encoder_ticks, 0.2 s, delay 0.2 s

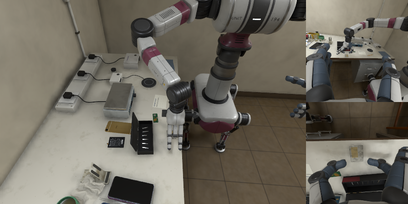R joints 82 55 82 91 -99 -71 35, 544 -342 36, 0 0 -100, 100 6 0, 48, tips 0 -34 130, 23 100 131, 0 32 131, -23 100 132. L joints 115 28 35 80 39 -72 -32, 558 49 305, -22 -97 -9, -97 21 12, 126, tips 0 76 145, 23 -74 147, 0 -74 147, -23 -74 147. Torso joints 203. Camera 1028 -404 701, -70 -5 -71, -7 100 1
2978,2669,2983,3084,919,1239,2451,48,0,-34,130,23,100,131,0,32,131,-23,100,132,3354,2371,2448,2955,2488,1231,1684,126,0,76,145,23,-74,147,0,-74,147,-23,-74,147,203

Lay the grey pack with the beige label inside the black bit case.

2975,2664,2980,3076,917,1244,2452,48,0,-34,129,23,103,129,0,32,131,-23,104,128,3354,2371,2448,2954,2488,1230,1684,126,0,76,145,23,-74,147,0,-74,147,-23,-74,147,203
